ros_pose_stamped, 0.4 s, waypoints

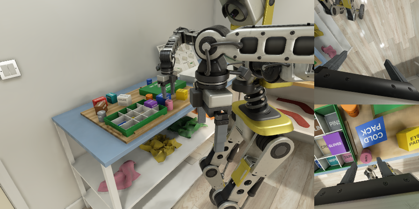R 325 -232 107, 0 0 -100, -77 -64 0, 58. L 305 343 247, 0 0 -100, 0 100 0, 110. Base. Camera 447 716 519, -5 -90 -44, -99 10 -9
right_pose: {position: {x: 0.3254, y: -0.2319, z: 0.1071}, orientation: {x: 0.907, y: -0.422, z: 0.000, w: 0.001}}
right_gripper: {position: 0.0580}
left_pose: {position: {x: 0.3048, y: 0.3431, z: 0.2466}, orientation: {x: 0.000, y: 1.000, z: 0.000, w: 0.000}}
left_gripper: {position: 0.1100}
base: {forward: 0.0000, left: 0.0000, turn_left: 0.000}

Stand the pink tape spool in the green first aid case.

right_pose: {position: {x: 0.3261, y: -0.2316, z: 0.0639}, orientation: {x: 0.907, y: -0.422, z: 0.000, w: 0.001}}
